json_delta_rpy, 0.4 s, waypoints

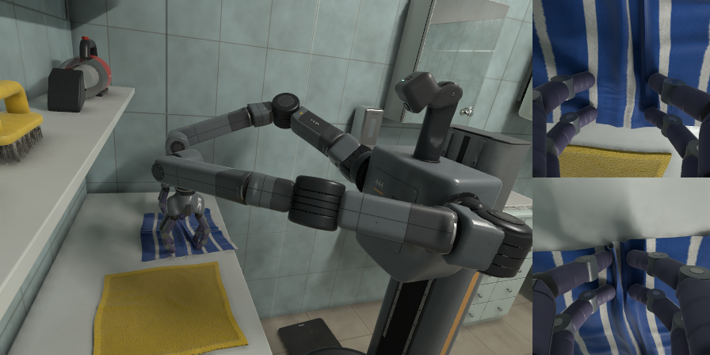R 635 -485 880, -1 -1 -100, -100 5 1, 15, tips 22 -19 175, 22 15 175, -22 18 175, -22 -17 175. L 620 -278 880, 0 0 -100, -100 -9 0, 59, tips 22 39 176, 22 -39 176, -22 -38 176, -22 39 176. Camera 690 588 1445, -32 -88 -35, -95 30 11

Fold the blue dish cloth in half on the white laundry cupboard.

{"right": {"position": {"x": -15.0, "y": 1.3, "z": 18.3}, "rotation": {"roll": 0.2, "pitch": 0.1, "yaw": 0.1}, "grip": 0.15, "thumb": {"thumb_x": 0.0, "thumb_y": -2.2, "thumb_z": 1.1}, "index": {"index_x": 0.0, "index_y": 5.7, "index_z": 1.0}, "middle": {"middle_x": 0.0, "middle_y": 3.7, "middle_z": 0.8}, "ring": {"ring_x": 0.0, "ring_y": -4.1, "ring_z": 1.1}}, "left": {"position": {"x": 0.8, "y": -0.4, "z": -3.1}, "rotation": {"roll": 0.1, "pitch": -0.2, "yaw": -0.1}, "thumb": {"thumb_x": 0.0, "thumb_y": 0.2, "thumb_z": -0.4}, "index": {"index_x": 0.0, "index_y": -0.3, "index_z": 0.6}, "middle": {"middle_x": 0.0, "middle_y": 0.0, "middle_z": 0.2}, "ring": {"ring_x": 0.0, "ring_y": -1.1, "ring_z": 0.4}}}
